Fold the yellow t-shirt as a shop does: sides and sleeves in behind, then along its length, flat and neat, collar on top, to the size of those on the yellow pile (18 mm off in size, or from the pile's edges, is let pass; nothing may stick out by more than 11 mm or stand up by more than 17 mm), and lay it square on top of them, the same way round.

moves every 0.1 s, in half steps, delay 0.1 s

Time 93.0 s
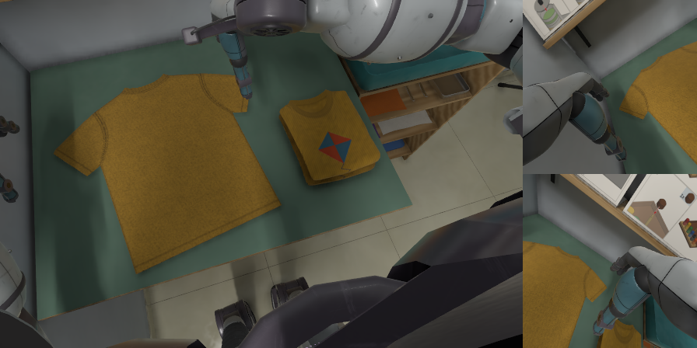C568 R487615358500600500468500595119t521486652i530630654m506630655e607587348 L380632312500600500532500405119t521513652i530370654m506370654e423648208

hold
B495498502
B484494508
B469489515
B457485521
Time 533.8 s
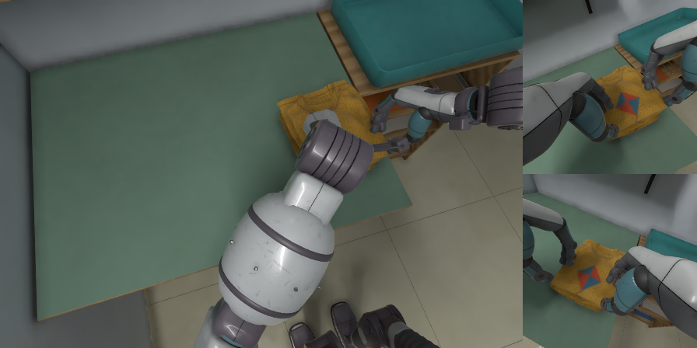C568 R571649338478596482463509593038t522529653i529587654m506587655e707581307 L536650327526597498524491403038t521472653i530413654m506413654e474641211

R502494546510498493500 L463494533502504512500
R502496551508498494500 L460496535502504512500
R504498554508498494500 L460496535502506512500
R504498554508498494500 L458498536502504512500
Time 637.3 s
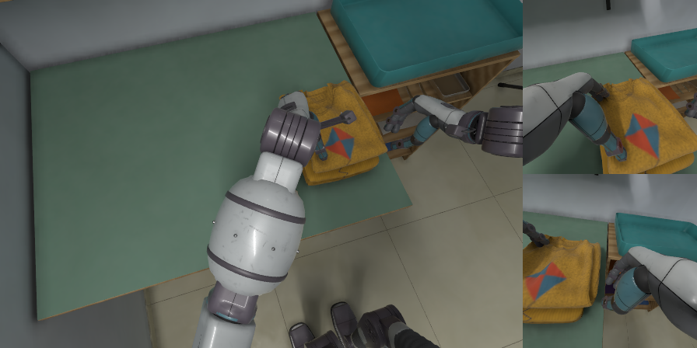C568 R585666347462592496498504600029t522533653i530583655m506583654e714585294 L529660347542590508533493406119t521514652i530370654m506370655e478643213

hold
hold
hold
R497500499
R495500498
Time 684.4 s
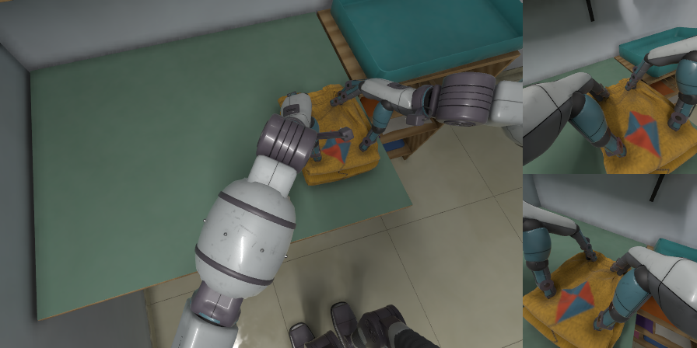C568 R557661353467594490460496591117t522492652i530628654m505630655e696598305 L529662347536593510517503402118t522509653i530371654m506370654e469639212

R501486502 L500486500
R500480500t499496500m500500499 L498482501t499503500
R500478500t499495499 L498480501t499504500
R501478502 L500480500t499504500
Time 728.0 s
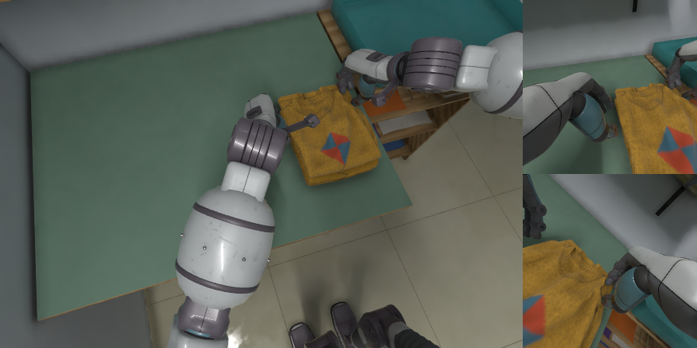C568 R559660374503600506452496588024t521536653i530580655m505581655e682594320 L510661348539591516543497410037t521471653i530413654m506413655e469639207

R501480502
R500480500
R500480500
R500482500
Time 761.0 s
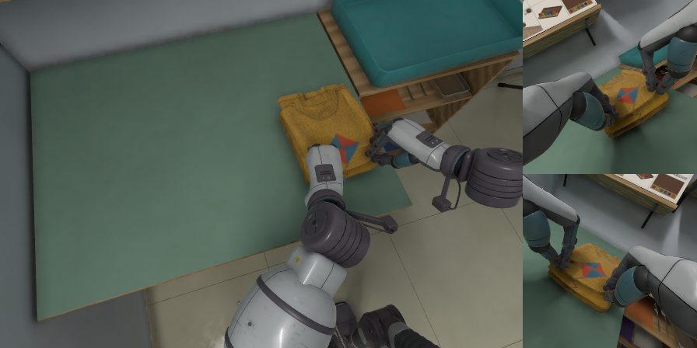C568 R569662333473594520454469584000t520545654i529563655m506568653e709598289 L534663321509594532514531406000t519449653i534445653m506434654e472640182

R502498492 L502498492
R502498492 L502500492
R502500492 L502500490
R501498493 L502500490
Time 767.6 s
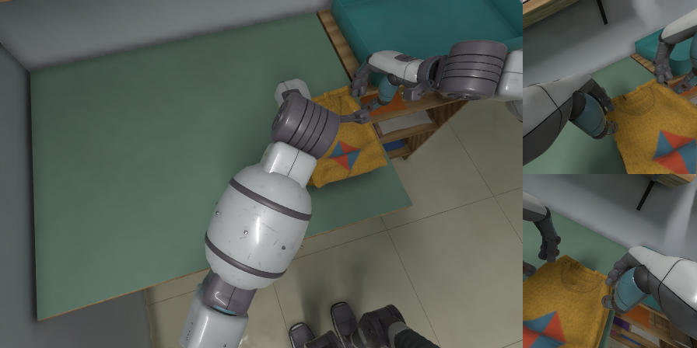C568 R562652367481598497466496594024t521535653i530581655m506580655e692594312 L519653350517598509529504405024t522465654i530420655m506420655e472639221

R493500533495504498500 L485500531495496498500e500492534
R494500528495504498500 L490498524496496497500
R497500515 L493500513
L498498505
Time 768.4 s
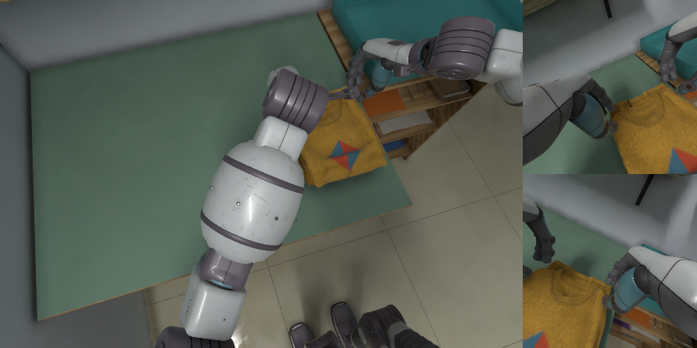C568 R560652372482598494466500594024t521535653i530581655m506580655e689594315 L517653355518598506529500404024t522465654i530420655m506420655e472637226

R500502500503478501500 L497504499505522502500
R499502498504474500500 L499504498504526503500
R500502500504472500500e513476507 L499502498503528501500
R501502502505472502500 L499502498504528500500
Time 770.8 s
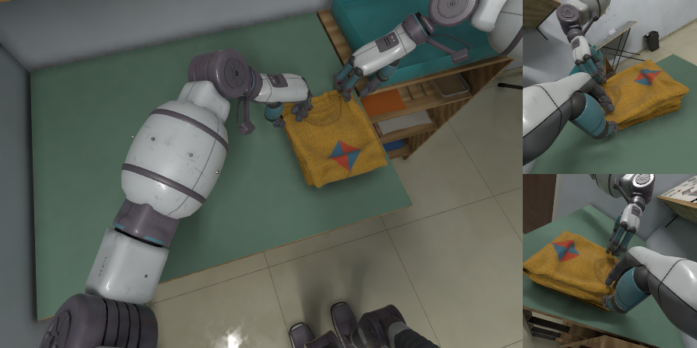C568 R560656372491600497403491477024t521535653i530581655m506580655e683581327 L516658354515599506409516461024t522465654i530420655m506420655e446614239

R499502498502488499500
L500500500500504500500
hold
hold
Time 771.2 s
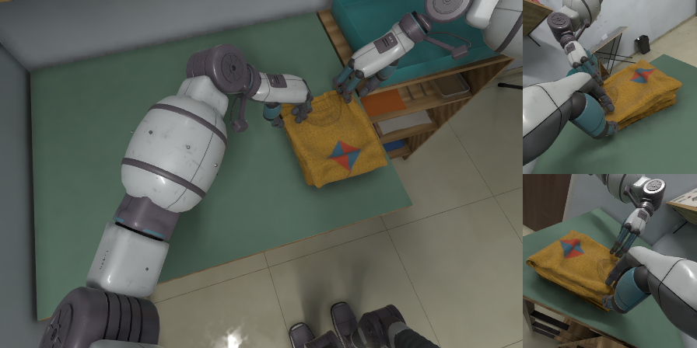C568 R560656372492600497404491472024t521535653i530581655m506580655e681582327 L516658354515599506407516466024t522465654i530420655m506420655e447614240

hold
R500504500 L500504500
R500508500 L500508500
R499514498e499500503 L501512502
R497514499 L501512502
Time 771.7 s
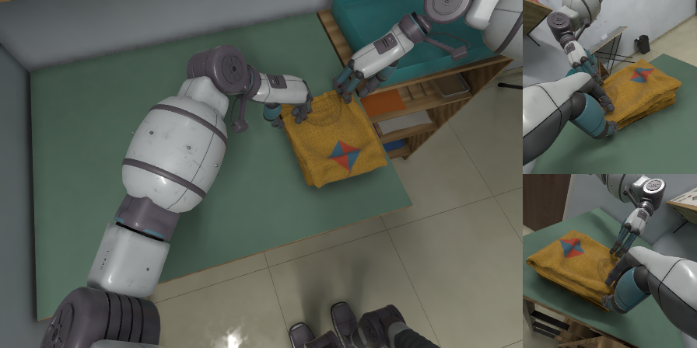C568 R560658372492600497404491472024t521535653i530581655m506580655e681582328 L516660354515599505407516466024t522465654i530420655m506420655e447615240

R500516500 L502514499
R500514500 L500512500
R499512498 L500512500
R497510499 L500512500
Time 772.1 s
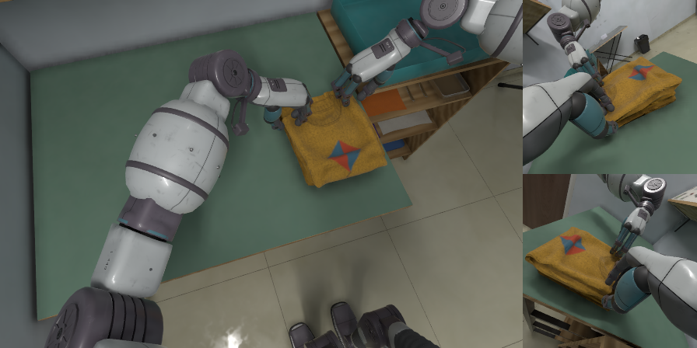C568 R560660372492600497404491472024t521535653i530581655m506580655e681583328 L516662354515599506407516466024t522465654i530420655m506420655e448615240

R498506501
hold
hold
hold
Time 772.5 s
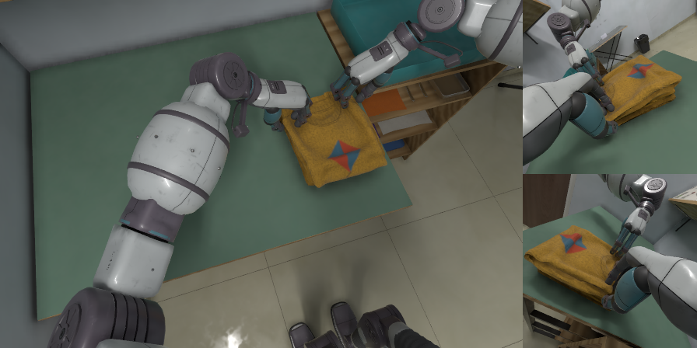C568 R560662371492600497404491472024t521535653i530581655m506580655e680584327 L516663354515599506407516466024t522465654i530420655m506420655e448616240

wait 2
Rt500503500i500495500m500496500 Lt500495500i500504500m500504500
Rt500505500i500494500m500495500 Lt500494500i500505500m500506500
Ri500494500m500495500 Lt500494500i500506500
Rt500504500i500494500m500495500 Lt500494500i500506500m500506500
Rt500504500i500494500m500495500 Lt500495500i500506500m500506500
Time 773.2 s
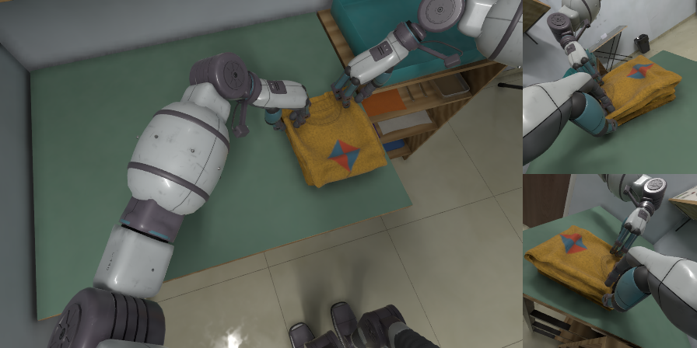C568 R560662371492600497404491472014t521540653i530575655m506575655e680584327 L516663354515599506407516466014t522459654i530425655m506425655e448616240

Rt500504500i500493500m500495500 Lt500494499i500507499m500506499
Rt500504500i500493499m500495500 L500502500t500494499i500507499m500507499
Rt500505500i500492499m500495500 Li500507499m500506499
Rt500505500i500493499m500495500 L500502500t499496500i500506500m500506500
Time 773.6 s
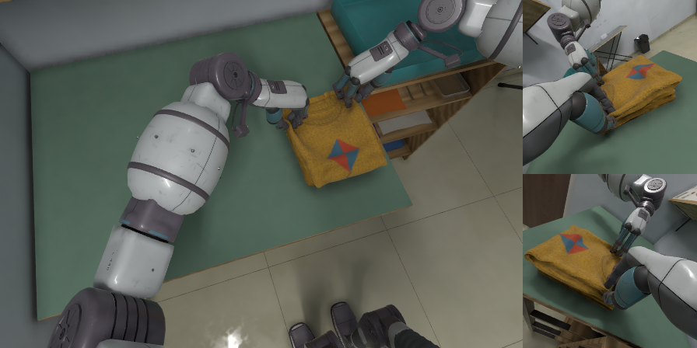C568 R560662371492600497404491472004t522544653i530568655m506569655e680584327 L516663354515599506407516466002t522454653i530430655m505431655e448616240

Rt500505500i500493499m500494500 Lt500495499i500502499m500506499
Rt500506500i500495499m500494500 Lt500499499m500507499
Rt500507500i500497499 Lt501488496i500510496m501505497
Rt500504498i500495498m500499499 Lt502479493i499517495m501508496
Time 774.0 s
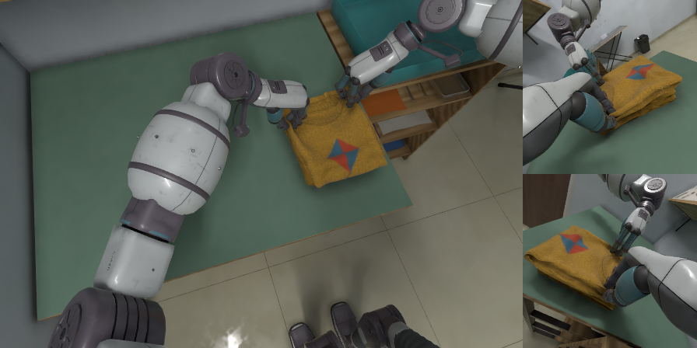C568 R560662371492600497404491472000t522546655i530566656m506562655e680584327 L517663354515599506407516466001t522454654i530431655m505435656e448616240

Rt501514495i499488496m500496498 Lt503471489i499522492m501510494
Rt502524491i499483494m501493497
Rt503532488i498480491m501492496
hold
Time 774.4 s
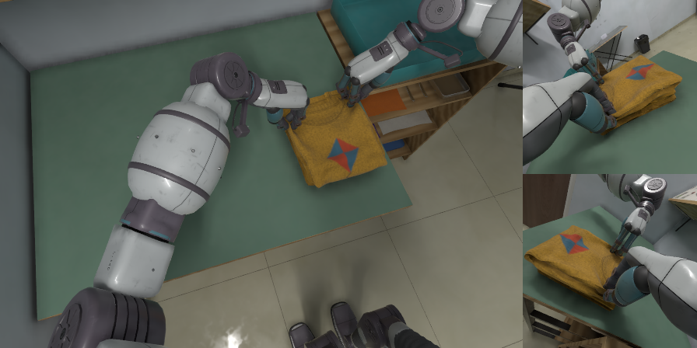C568 R560662371492600497404491472000t521547654i530564655m506558653e680584327 L516663354515599506407516466000t522454654i530433656m505435655e448616240

hold
Ri493481492
R499500498i492482492 L500502500
hold
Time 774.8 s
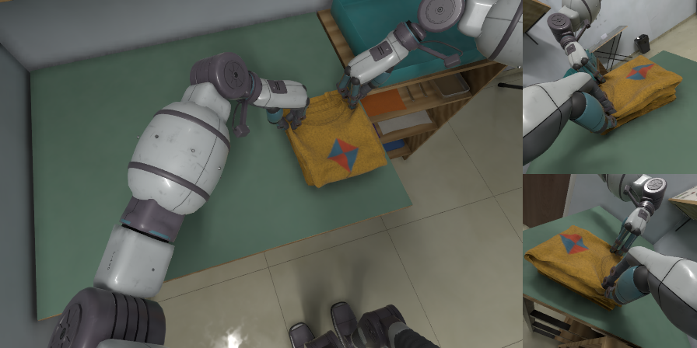C568 R560662371492600497404491472000t521553653i535562655m506557653e680584327 L516663354515599506407516466000t522454654i530433656m505435655e448616240

hold
L500504500
Ri492485493
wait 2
R500502500i492487494
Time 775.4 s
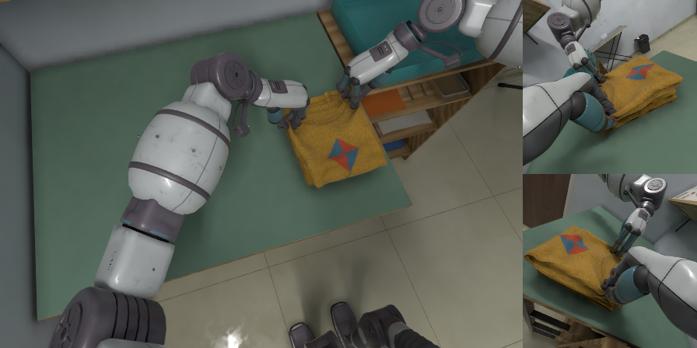C568 R560662371492600497404491472000t521553653i537558654m506557653e680584327 L517663354515599506407516466000t522454654i530433656m505435655e448616240

hold
hold
R500500500i495482492
hold
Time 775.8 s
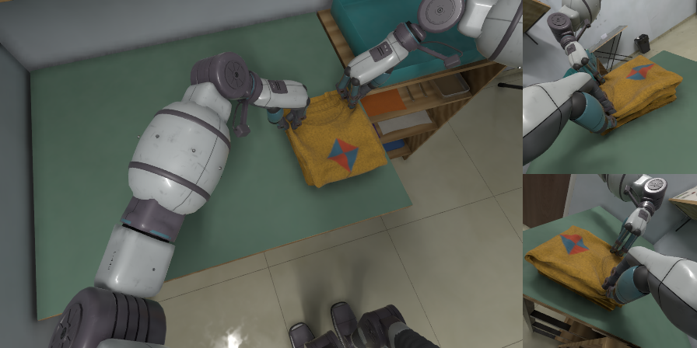C568 R560662371492600497404491472000t518555652i531563655m506559654e680584327 L517663354515599506407516466000t522454654i530433656m505435655e448616240

L500502500
R499498503 L500500500
R499496503m501492496 L500498500
R500494504 L498494501
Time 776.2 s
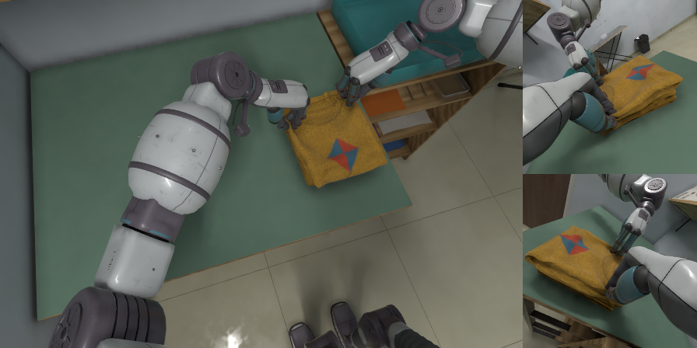C568 R560661371492600497404491472000t517554652i525565655m505560654e680583327 L517663354515599506407516466000t522454654i530433656m505435655e448616240

R500494504 L497494504
R500494504 L498494505
R500496504 L498496505
R499498507 L498496508
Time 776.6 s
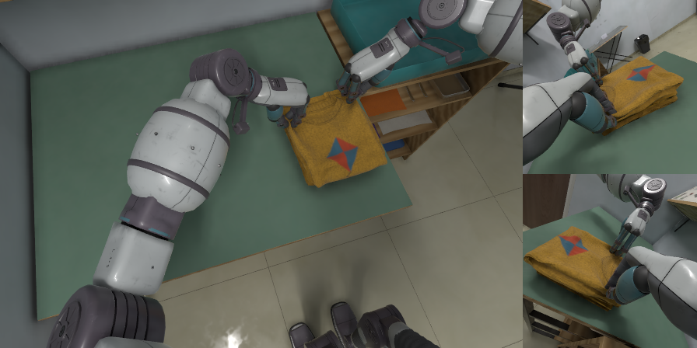C568 R560660372492600497404491472000t517554652i526565655m505560654e680583328 L516662355515599505407516466000t522454654i531433656m505435655e448615241

R499500507 L498496508
R499500507 L498498510
R499500507 L499500507
R499500507 L499500507
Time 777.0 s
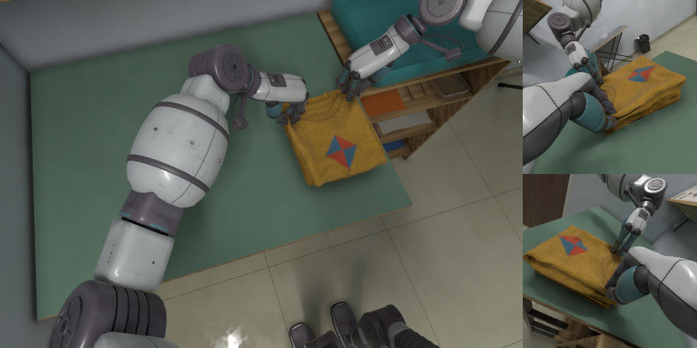C568 R559660374492600497404491472000t517554652i526565655m505560654e679583328 L516661357515599505407516466000t522454654i531433656m505435655e449615242

R500500504
R499500503
hold
hold
hold
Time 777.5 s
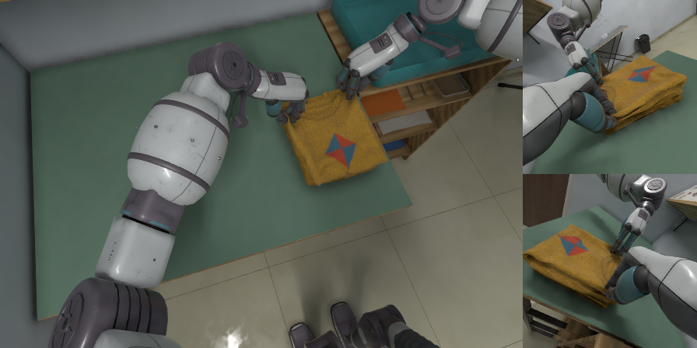C568 R559660375492600497404491472000t517554652i526565655m505560654e679583328 L516661357515599506407516466000t522454654i531433656m505435655e449615243

hold
L499500503
R500500504 L498500505
R501500506 L499500507
R499502507 L498502508
R499502507 L498502510
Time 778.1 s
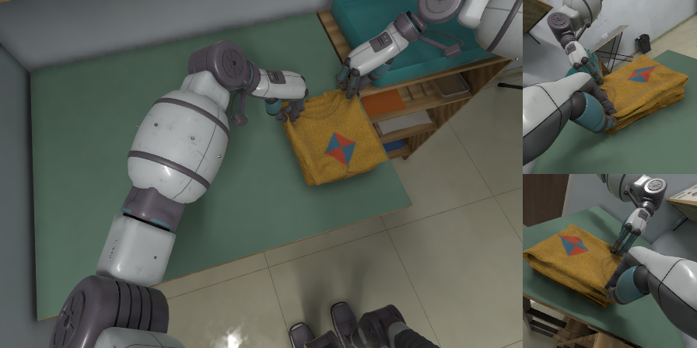C568 R559659376492600497404491472000t517554652i526565655m505560654e678583329 L516661358515599505407516466000t522454654i531433656m505435655e449615244

R500500509 L498500510
R500500509 L498500510
R500500509 L497500511
R499502507 L498500510
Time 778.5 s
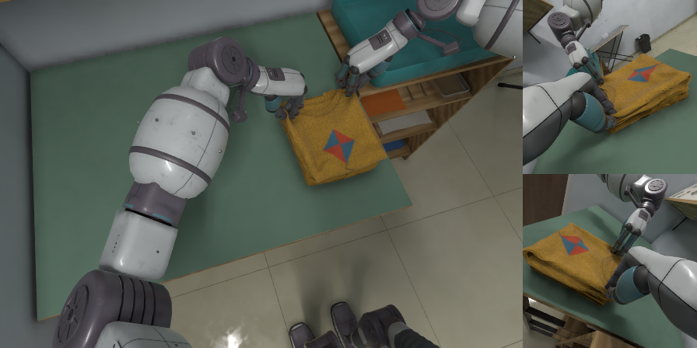C568 R559660378492600497404491472000t518554652i526565655m505560654e677584329 L515661361515599505407516466000t522454654i531433656m505435655e450614246

R499500507 L498500508
R501500506 L498502505
R500500504 L498502505
R499500503
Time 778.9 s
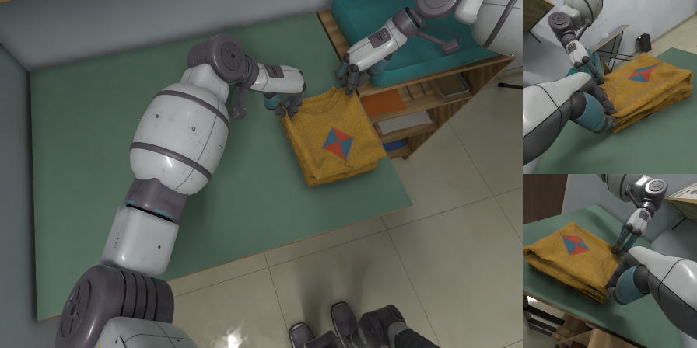C568 R559660379492600497404491472000t518554652i526565655m505560654e676584329 L515661362515599505407516466000t522454654i531433656m505435655e451614247

hold
L500500500
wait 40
R501502502
R501504502 L499504503
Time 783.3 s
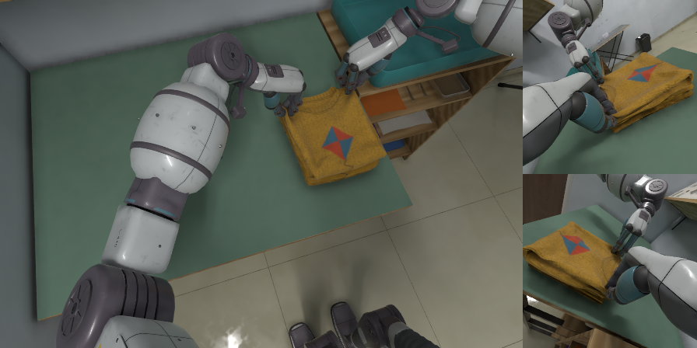C568 R559660379492600497404491472000t518554652i526565655m505560654e676584330 L515661362515599505407516466000t522454654i531433656m505435655e451614247

R501506502 L497506504
R500506504 L497506504
R500504504 L497504504
R501504502
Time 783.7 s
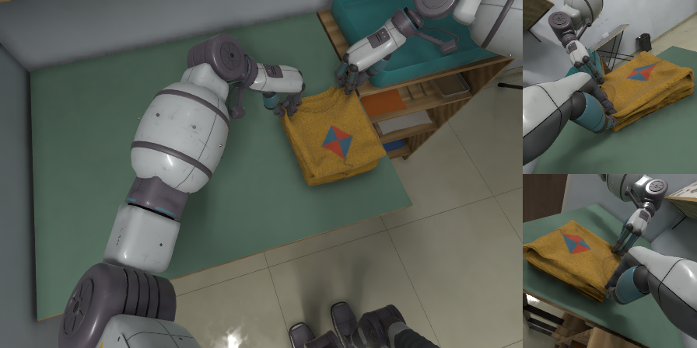C568 R559661380492600497404491472000t518554652i526565655m505560654e676584329 L514662363515599505407516466000t522454654i531433656m505435655e452614248

R501504502 L498502501
hold
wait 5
Rt507523490 Li498519492m502508496
R503500501t506512495i503487495m500501499 L497502499t501482493i499510495m501501497
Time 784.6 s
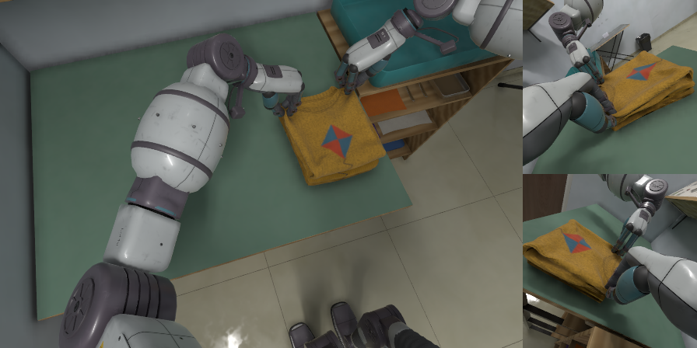C568 R559661380492600497404491472000t518554652i526565655m505560654e676584329 L514663363515599505407516466000t522454654i530433656m505435655e452614248

Rt504492500i503505499m499516501 L496500500t500502498i500493499m500488500
R504500503t503477501i502519500m500524502 L495500498t500517499i501482499m500486499
R505498502t503476501i500520499m499522501 L495498498t500520500i500483500m500481500
R505496502t501481501i501520499m501514500 L497496499i500484500
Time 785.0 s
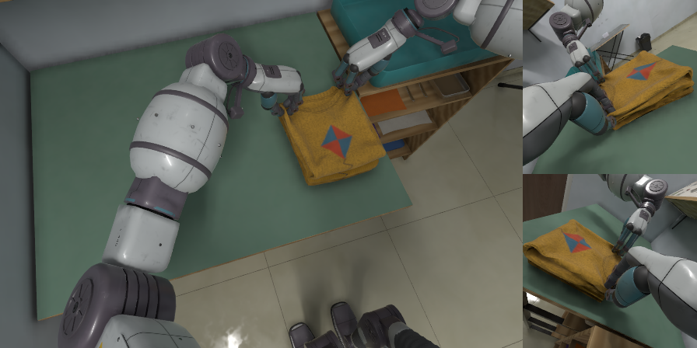C568 R560661380492600497404491472016t521540653i529576655m505578655e676584329 L513663363515599505407516466018t522461653i530422654m506423654e451614247

R503492501t500492500i501508499 L497492499t500506501i500494500m500492501
R503490501t500498500i500502500 L497490499
R503486501i500498500e505486504 L499486498i500501500
R503482501 L499480498t500499500
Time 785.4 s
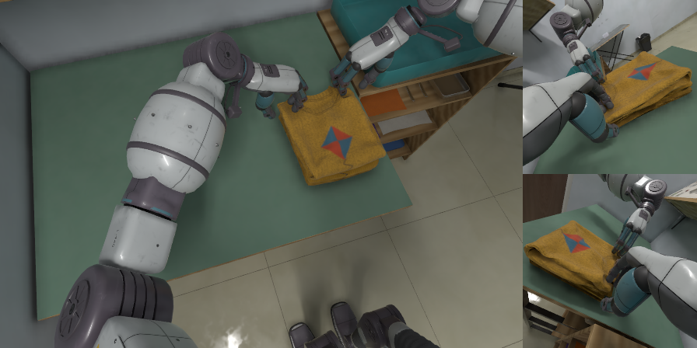C568 R561660380492600497404491472039t521528653i530589654m505587655e677584329 L513661363515599506407516466039t522472653i530412655m506412655e451614247

R503474501i500499500 L497476499
R502476499 L499478498
R502484499 L499486498
hold
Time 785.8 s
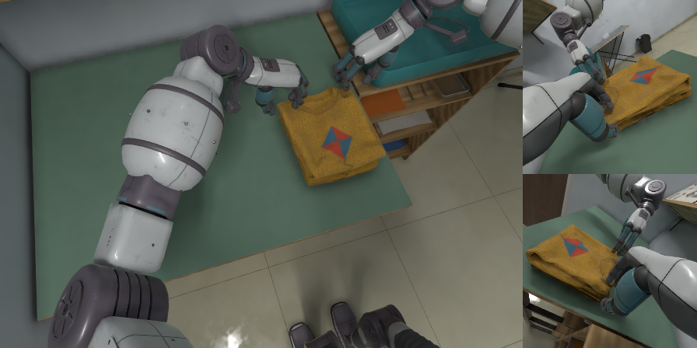C568 R561654380492600497404491472038t521528653i530587654m505587655e678580330 L512656362515599506407516466038t522472654i530413655m506412655e449612247

hold
hold
hold
hold
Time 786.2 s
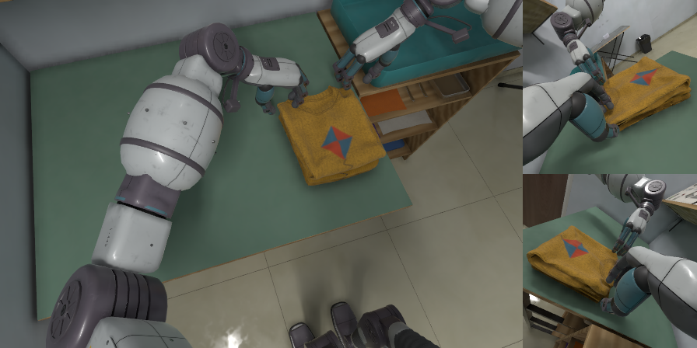C568 R562654380492600497404491472038t521528653i530587654m505587655e679581330 L512656362515599505407516466038t522472654i530413655m506412655e449612247

R500504496 L499502498
R500508491 L496506497
R501512488 L493512495
R502514490 L493514495
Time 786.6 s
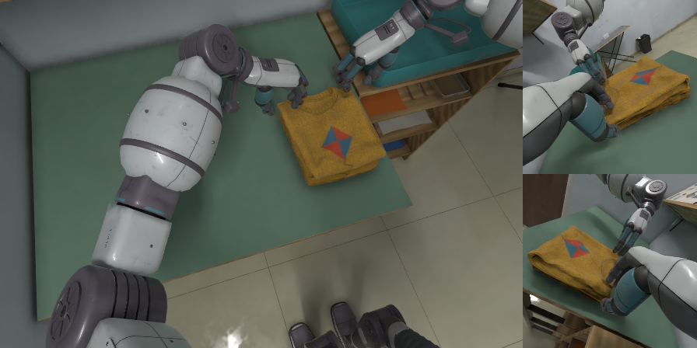C568 R562656379492600497404491472038t521528653i530587654m505587655e679581329 L511657362515599505407516466038t522472654i530413655m506412655e449613247

R501516493 L494516497
R500516496 L495516496
R504516498 L496516497e496498497
R505516502 L495516498
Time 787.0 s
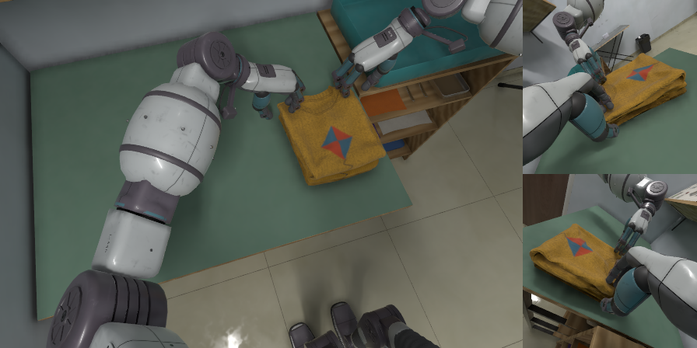C568 R562659378492600497404491472038t521528653i530587654m505587655e679582329 L510660361515599505407516466038t522472654i530413655m506412655e449613245

R506514503 L496514500
R505512502 L499512498
R504506500
L500500500
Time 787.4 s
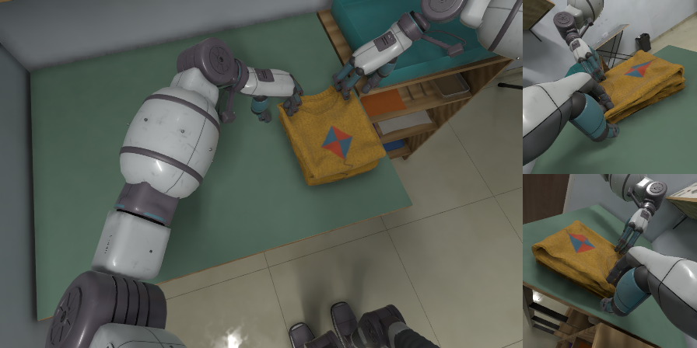C568 R563662378492600497404491472038t521528653i530587654m505587655e679584328 L510663361515599505407516466038t522472654i530413655m506412655e449613245

hold
hold
R500490500 L500490500
R502478499 L499478498
R504472498 L500472496
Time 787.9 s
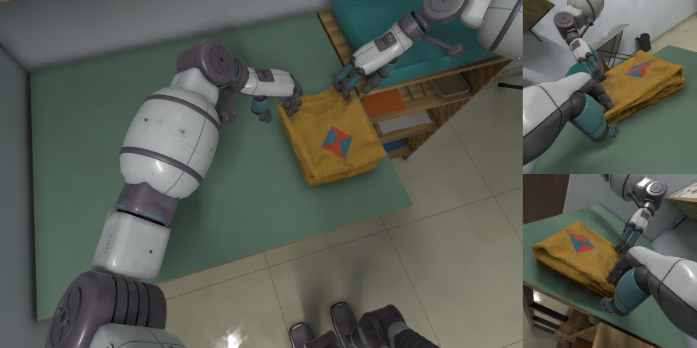C568 R563660378492600497404491472038t521528653i530587654m505587655e680583328 L510662361515599506407516466038t522472654i530413655m506412655e448613245

R503476494 L502476490
R506480481e517484498 L506480481
R510482472 L510482472
R513486461 L515488460
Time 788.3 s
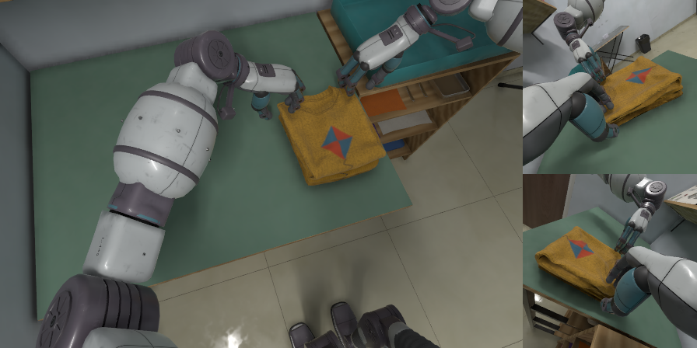C568 R564655375492600497404492472038t521528653i530587654m505587655e684580327 L510656358515599506407516466038t522472654i530413655m506412655e446612242

R515492451 L518492452
R517494450 L518494449
R515496451 L519496451
R515498451 L518500452
